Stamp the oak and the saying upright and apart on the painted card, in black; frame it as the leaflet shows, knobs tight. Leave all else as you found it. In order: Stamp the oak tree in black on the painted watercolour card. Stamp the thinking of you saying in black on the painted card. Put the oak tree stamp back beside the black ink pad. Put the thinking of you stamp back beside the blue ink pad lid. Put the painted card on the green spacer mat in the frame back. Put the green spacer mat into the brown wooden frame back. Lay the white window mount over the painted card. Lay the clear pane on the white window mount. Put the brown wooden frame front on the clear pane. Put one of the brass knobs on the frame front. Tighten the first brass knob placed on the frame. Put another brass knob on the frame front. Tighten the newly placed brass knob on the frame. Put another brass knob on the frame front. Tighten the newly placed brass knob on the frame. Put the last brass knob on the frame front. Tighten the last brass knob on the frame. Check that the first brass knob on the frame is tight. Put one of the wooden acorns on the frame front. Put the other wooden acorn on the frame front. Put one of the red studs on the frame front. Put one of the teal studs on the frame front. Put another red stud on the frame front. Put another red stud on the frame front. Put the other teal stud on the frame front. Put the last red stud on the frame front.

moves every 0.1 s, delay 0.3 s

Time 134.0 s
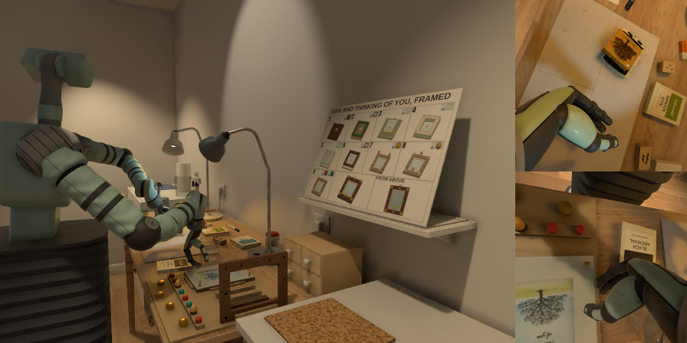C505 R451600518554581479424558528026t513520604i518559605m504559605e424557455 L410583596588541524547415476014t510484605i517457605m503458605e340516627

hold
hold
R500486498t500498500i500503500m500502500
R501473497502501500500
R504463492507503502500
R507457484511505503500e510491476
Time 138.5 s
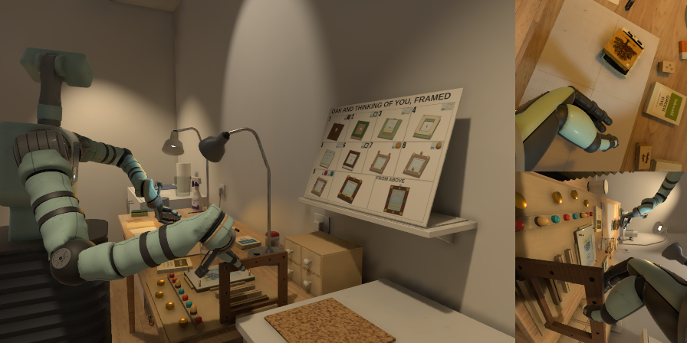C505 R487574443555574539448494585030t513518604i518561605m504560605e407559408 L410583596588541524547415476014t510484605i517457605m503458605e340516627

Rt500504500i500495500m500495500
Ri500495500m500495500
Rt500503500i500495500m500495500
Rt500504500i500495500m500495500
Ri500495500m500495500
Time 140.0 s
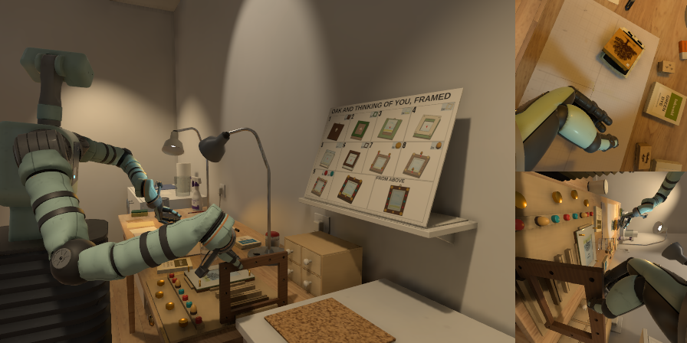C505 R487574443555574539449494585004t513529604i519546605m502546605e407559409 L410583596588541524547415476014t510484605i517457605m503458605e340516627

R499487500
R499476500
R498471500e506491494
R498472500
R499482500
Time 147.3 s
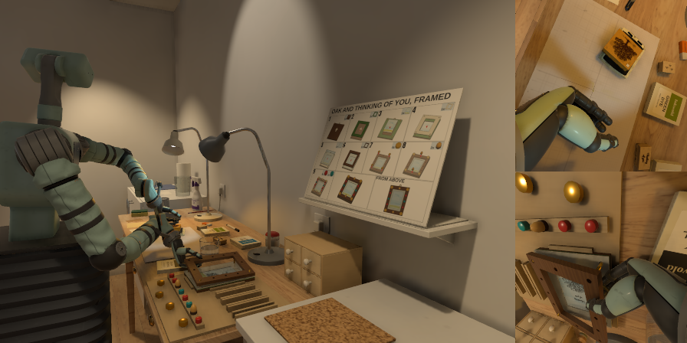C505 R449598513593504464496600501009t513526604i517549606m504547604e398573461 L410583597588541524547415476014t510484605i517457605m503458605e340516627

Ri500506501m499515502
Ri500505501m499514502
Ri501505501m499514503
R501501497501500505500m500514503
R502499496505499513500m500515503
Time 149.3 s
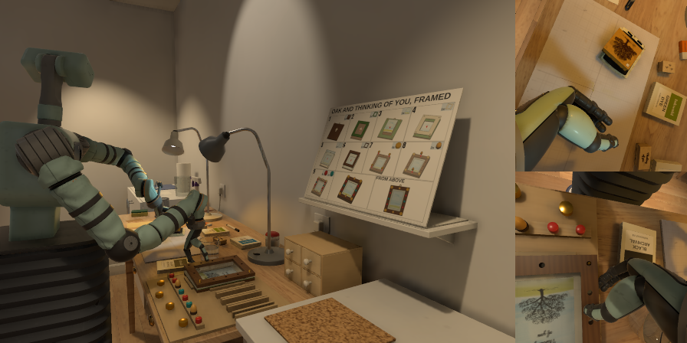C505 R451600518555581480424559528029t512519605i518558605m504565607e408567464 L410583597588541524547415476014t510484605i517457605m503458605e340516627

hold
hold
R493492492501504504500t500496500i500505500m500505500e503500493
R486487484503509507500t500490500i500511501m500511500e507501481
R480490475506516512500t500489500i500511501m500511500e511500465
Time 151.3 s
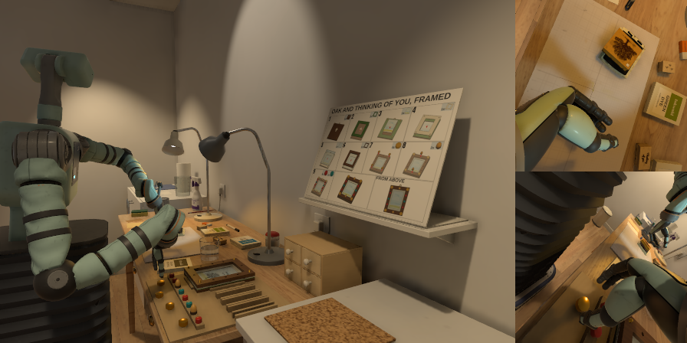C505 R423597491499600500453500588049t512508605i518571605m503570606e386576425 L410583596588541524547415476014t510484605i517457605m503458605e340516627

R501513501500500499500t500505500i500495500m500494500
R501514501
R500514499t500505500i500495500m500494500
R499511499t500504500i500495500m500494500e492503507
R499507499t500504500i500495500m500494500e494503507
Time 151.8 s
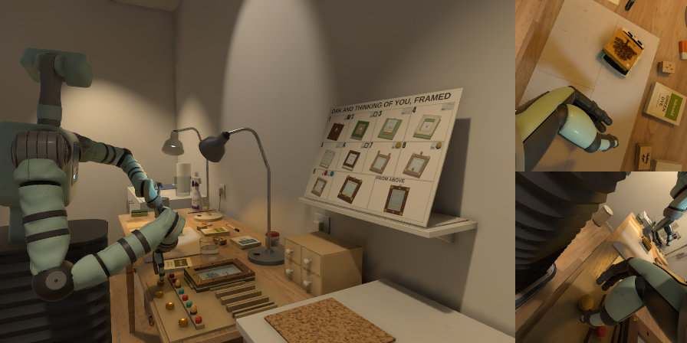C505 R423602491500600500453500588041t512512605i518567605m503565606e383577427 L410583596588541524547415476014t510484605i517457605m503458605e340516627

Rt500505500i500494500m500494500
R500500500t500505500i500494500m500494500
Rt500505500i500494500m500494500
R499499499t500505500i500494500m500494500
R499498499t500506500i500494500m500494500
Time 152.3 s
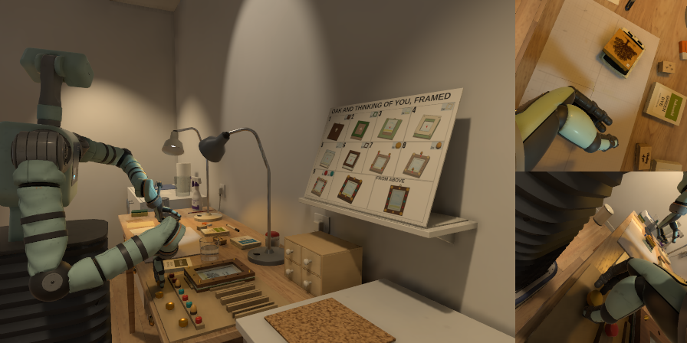C505 R423606491500600500453500588027t513518605i518559606m503557606e381578430 L410583596588541524547415476014t510484605i517457605m503458605e340516627

R499495499t500506500i500494500m500494500
R500491500500499500500t500501499i500494499
R500483500500494500500t500507498i500496498m501497498
R501477501500487500500t501514496i499493497m501497497
R503481503500477500500t502521494i499491497m501496497e540487496
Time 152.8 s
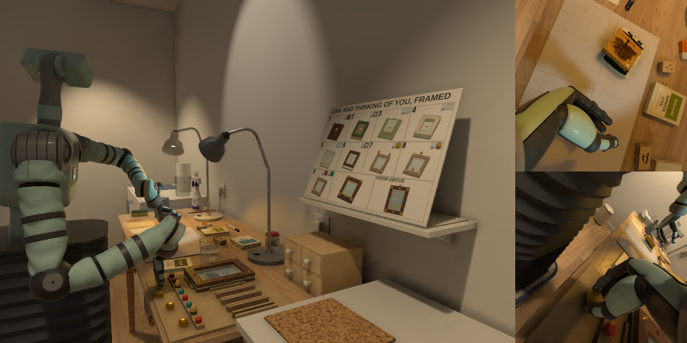C505 R423604491500600500453500588017t513521605i518552606m503550606e382578429 L410583596588541524547415476014t510484605i517457605m503458605e340516627

R505488504500467501500t502519494i499491497e546484503
R506492505500463501500i499490497m500495498e547481508
R507494507500463500500t501516495i499488496m500494498e546478511
R507496507500463500500e546474512
R507498507500464500500e545470513
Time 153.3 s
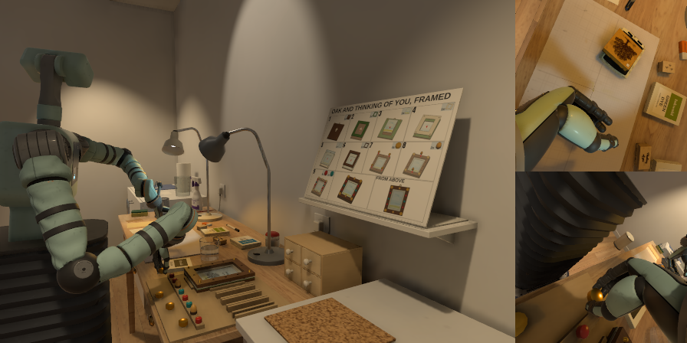C505 R425597493500600500417500555014t513525604i518553606m504550605e403570428 L410583596588541524547415476014t510484605i517457605m503458605e340516627

R508498507500464500500e543467517
R508498507500464500500e539465521
R508498507500464500500e535464524
R507497507500464500500e528468527
R507498507500463500500e522470529
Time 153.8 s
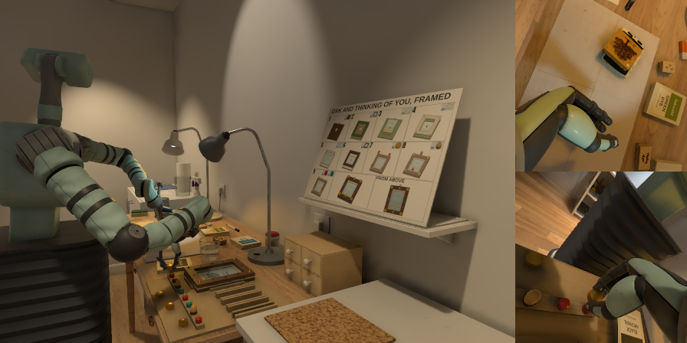C505 R430596497501600500401501487014t513524604i517553606m504550606e427553436 L410583596588541524547415476014t510484605i517457605m503458605e340516627

R507498508500463500500e518470530
R507497507500464500500e513474529
R507498507501464500500e509477527
R507498507501464500500e506479525
R507498507500464500500e504484522
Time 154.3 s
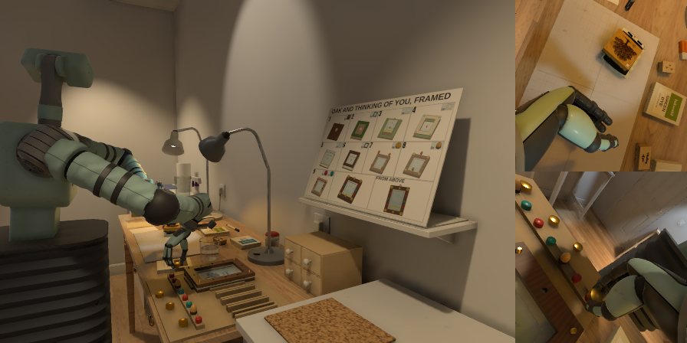C505 R435596502500600500433500425014t513524604i517553606m504550606e439537452 L410583596588541524547415476014t510484605i517457605m503458605e340516627

R507498507500463500500e502488518
R507498507500464500500e501492513
R508498507500466499500e499496508
R508499507500470499500e499500504
R504498504501482500500e500499502
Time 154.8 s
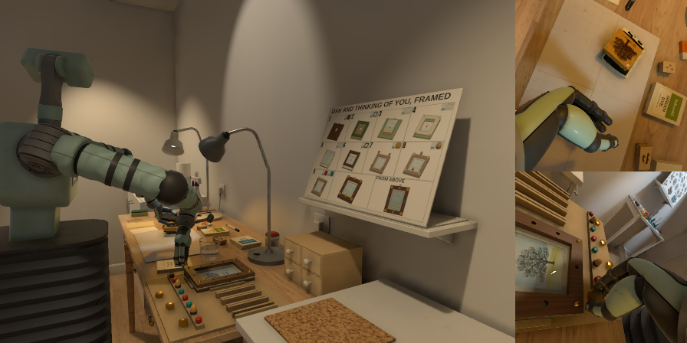C505 R439596506500600500498500400014t513524604i517553606m504550606e441528463 L410583597588541524547415476014t510484605i517457605m503458605e340516627

Re500501501
hold
R499499499
hold
hold
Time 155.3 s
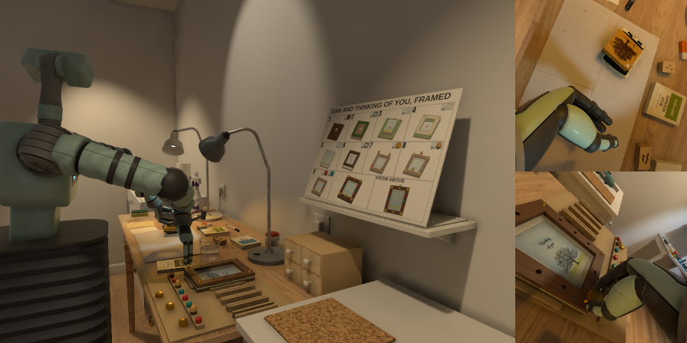C505 R441596508500600500527500404014t513524604i517553606m504550606e441527463 L410583597588541524547415476014t510484605i517457605m503458605e340516627

R500502499
R500505498
R499504498
R499502499t500515495
R500502499
R500502499
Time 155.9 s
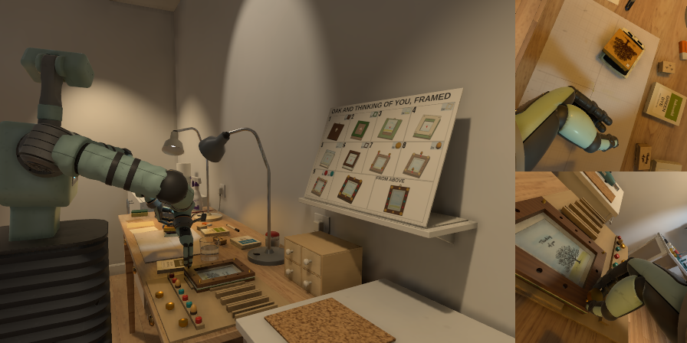C505 R441598508500600500527500404014t513524604i517553606m504550606e440529463 L410583596588541524547415476014t510484605i517457605m503458605e340516627

hold
hold
hold
R499498499500523500500
R499498499500546500500
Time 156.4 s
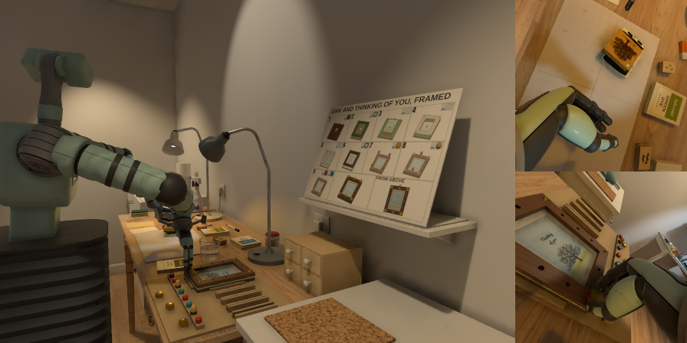C505 R442599508500600500527500404014t512524604i517552605m504550605e440530463 L410583597588541524547415476014t510484605i517457605m503458605e340516627

R500498500500552500500
R500498499500553500500
R500498499501554500500
R500498499501554500500
R500498498501553500500
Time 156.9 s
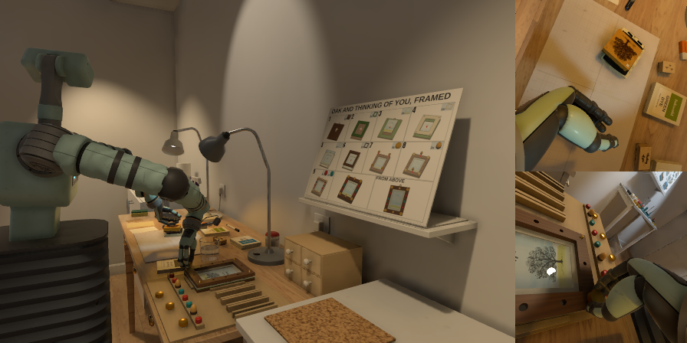C505 R441599508500600499453499412014t511523604i517551605m504550605e441527466 L410583597588541524547415476014t510484605i517457605m503458605e340516627

R500499498501553500500t503517495i500490496
R500499498501554500500
R501498498501554500500
R501498498501553500500
R501499498501553500500t504516495
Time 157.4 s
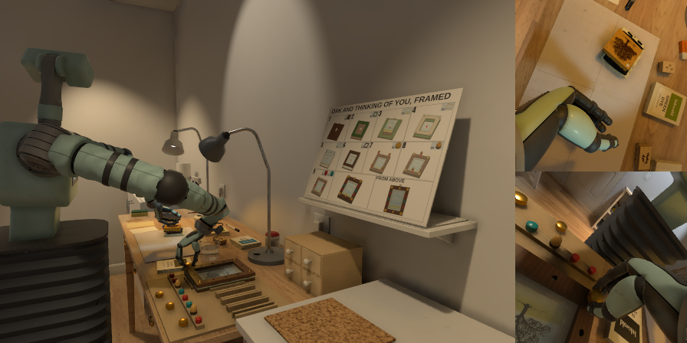C505 R441599509500600499400500496014t511524604i518551605m504550606e443528450 L410583596588541524547415476014t510484605i517457605m503458605e340516627

R500499498501553500500
R500499497501552499500
R500499497500547499500e496487471
R500499497500542500500
R499499497501538500500
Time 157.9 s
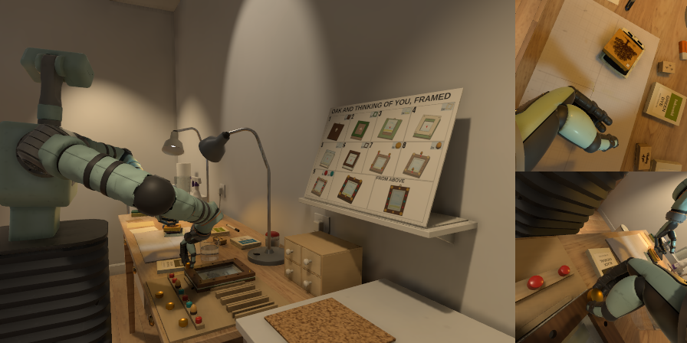C505 R442599509500600499444501583014t512525604i518553605m504551606e440528426 L410583596588541524547415476014t510484605i517457605m503458605e340516627

R498499497501535499500
R498499497501534499500
R499498498501534499500
R499498498500535499500
R499498498500537499500
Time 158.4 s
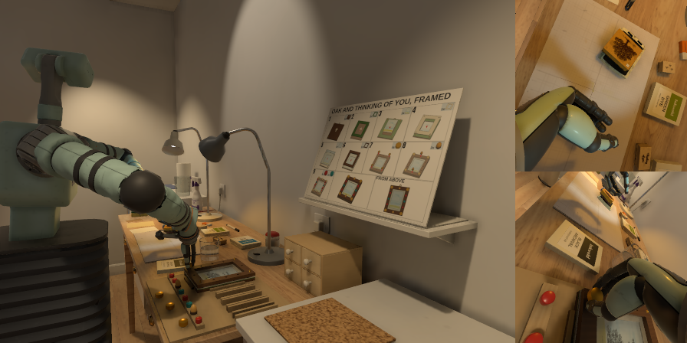C505 R442599508500600499514501599014t513525604i518553605m504551606e436528417 L410583597588541524547415476014t510484605i517457605m503458605e340516627

R499498499500540499500
R499499499500544499500
R499498499500549498500
R499498499500552498500
R499498500499551499500
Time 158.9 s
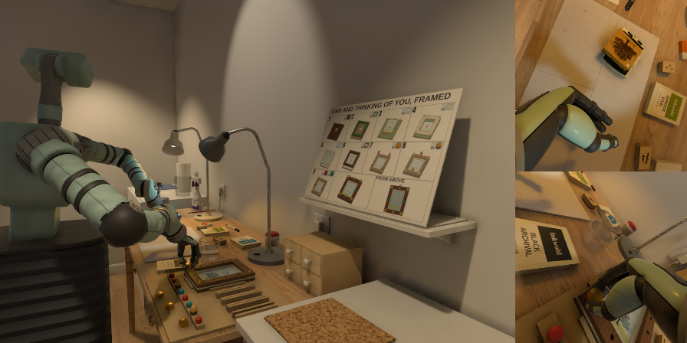C505 R442599508499600500578501563014t513525604i518553605m504550605e426547419 L410583596588541524547415476014t510484605i517457605m503458605e340516627

R499498500499547499500
R499498499499528498500
R499498498499510499500
R499498498499502499500
hold
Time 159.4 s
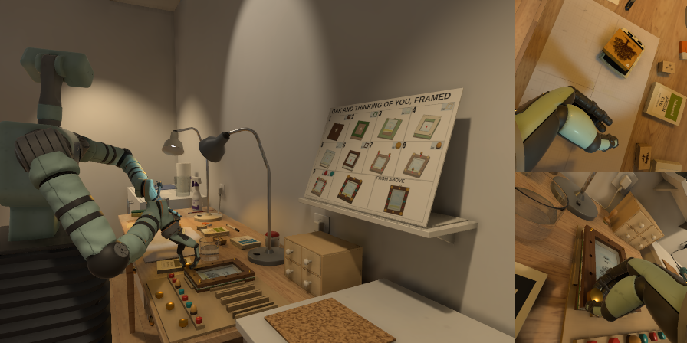C505 R442599508500600501599501485014t513524604i518552605m504550605e408569438 L410583597588541524547415476014t510484605i517457605m503458605e340516627

Rt501512497i500491497m500496498
Rt500504499i500497499m500499499
R500497499t500499500i500501500m500501500
R500496499t500499500i499502500m500501500
R499495499500498500500t500499500i500502500m500502500
R499491500500490500500t500498500i500502500m500503500e514491491
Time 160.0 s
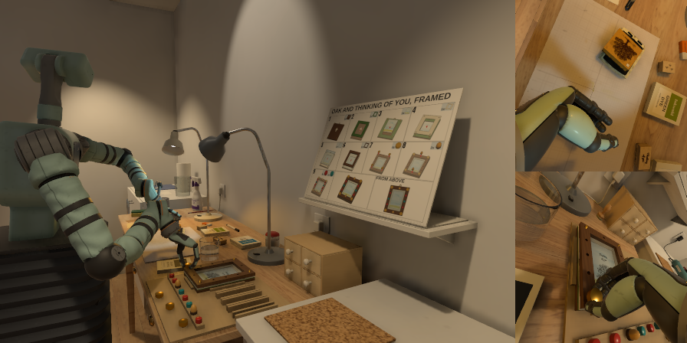C505 R442599508500600500599500483016t513523604i518553605m503550605e407570439 L410583596588541524547415476014t510484605i517457605m503458605e340516627

R500487501500480500500t500495500i500505500m500507500e526481481
R500489500500465500500i500505500m500510500
R499493500500452501500t500498500m500507500
R499496499500446501500m500503500
R499498498501445501500
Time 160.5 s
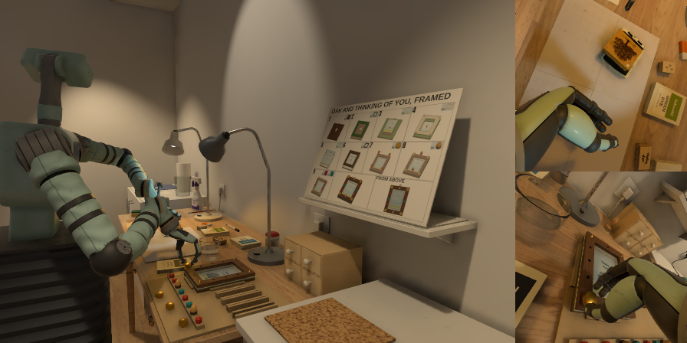C505 R442595509501600499599499516027t513518605i518559605m503557606e417562431 L410583597588541524547415476014t510484605i517457605m503458605e340516627

R499498499501445502500
R499498499500445502500
R499498499501448502500
R501497499501451501500
R502497499501452501500
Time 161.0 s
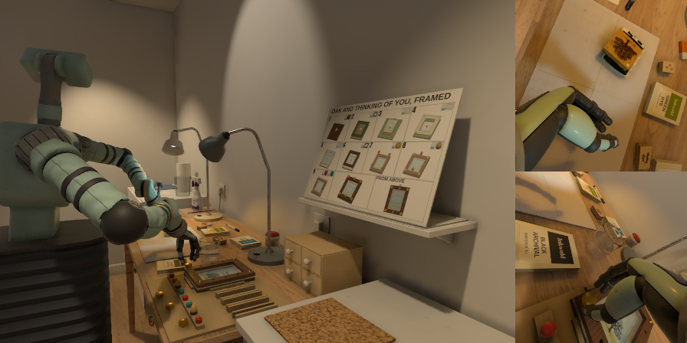C505 R441595508501600498536502593030t513518605i518560605m503561606e432535415 L410583596588541524547415476014t510484605i517457605m503458605e340516627

R501497500501452501500
R500497501501449501500
R499498500500446501500
R499497500500445501500
R498498500500445501500
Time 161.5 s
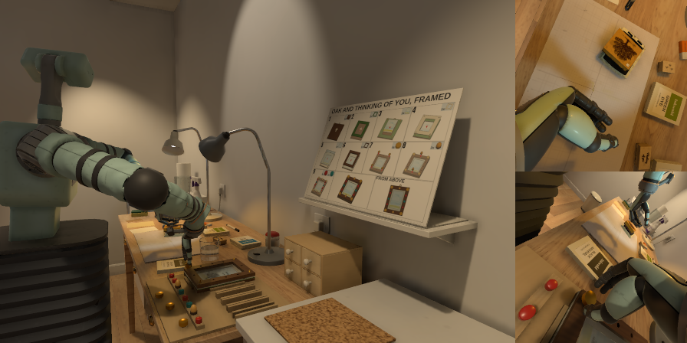C505 R442595508501600499445501584030t513518605i518560605m503561606e440525424 L410583596588541524547415476014t510484605i517457605m503458605e340516627

R498498501499445501500
R499498500499445500500
R499498500499445500500
R499499500499445500500
R499499499499445499500
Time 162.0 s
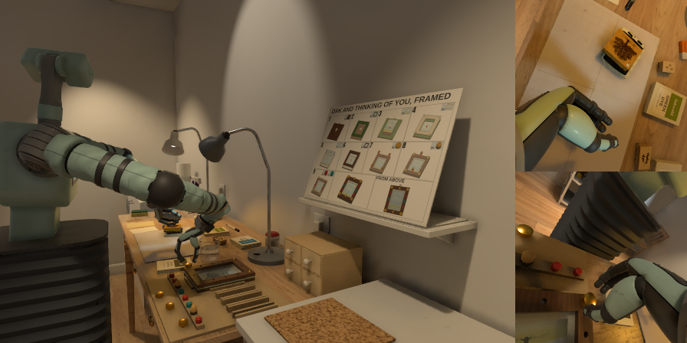C505 R441595508500600501400500494029t513518605i518560605m503561606e443527447 L410583596588541524547415476014t510484605i517457605m503458605e340516627

R500499499499445499500
R500498500500445499500
R499498500500445500500
R499499499499445500500
R500499499499448499500e500499501
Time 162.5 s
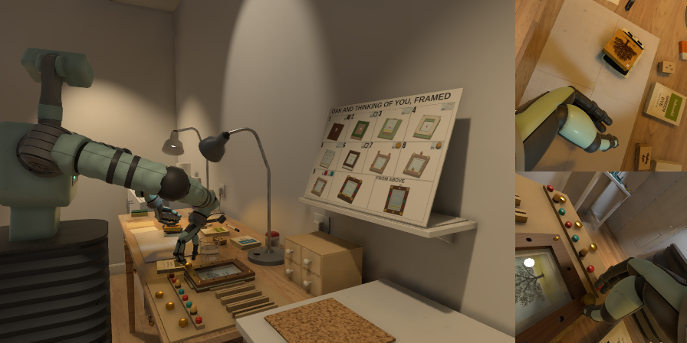C505 R442595508500600501456501410029t513518605i518560605m503561606e442526463 L410583597588541524547415476014t510484605i517457605m503458605e340516627

R500498500500467499500
R499498500500488500500
R499499499500498500500
hold
R500500499t500503500i500498500m500497500
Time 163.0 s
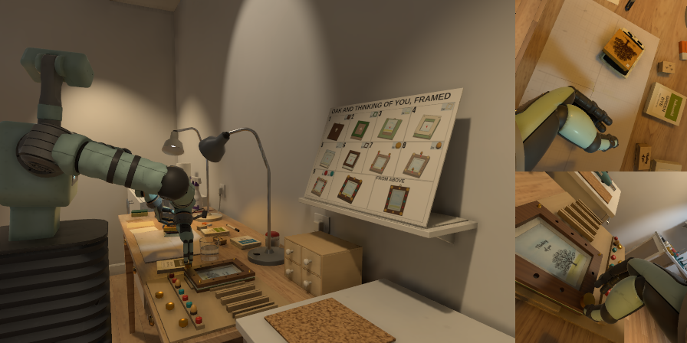C505 R442594508500600500527500404029t513518605i518560605m503561606e441526463 L410583596588541524547415476014t510484605i517457605m503458605e340516627

R500505498t500506500i500495500m500494500
R499511498
R499510499t500505500i500495500m500494500
R500506499t500499500i500495500m500494500
Ri500495500m500494500
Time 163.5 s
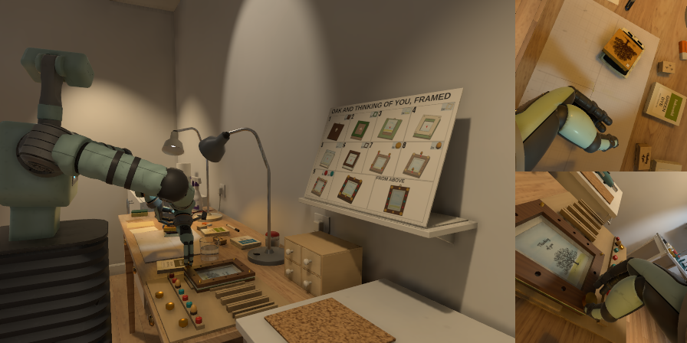C505 R442597508500600500526500403021t513522605i518557605m503556606e441529463 L410583596588541524547415476014t510484605i517457605m503458605e340516627

Ri500494500
Ri500494500m500500499
R499499499t500507499i499497499m500497499
Rt501514497i499495497m500496498
Rt501514496i499494497m500495498
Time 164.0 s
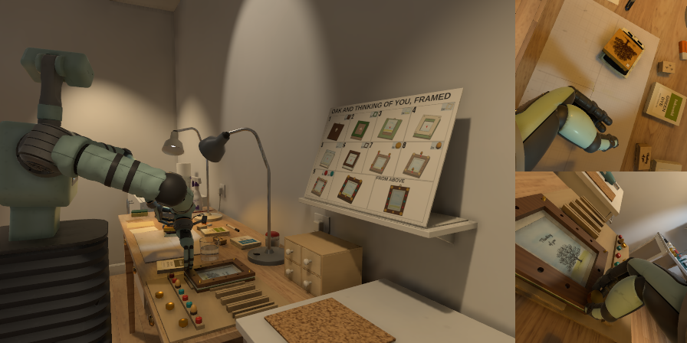C505 R442599508500600500526500403018t513520605i518550606m503551606e440530463 L410583596588541524547415476014t510484605i517457605m503458605e340516627

hold
R499498499501502500500t500512497
R499498499501520500500t500511497
R499499498500542500500
R499498499500551500500t501512497i499493497m501495498
R499498499500553500500t501514496i499492497
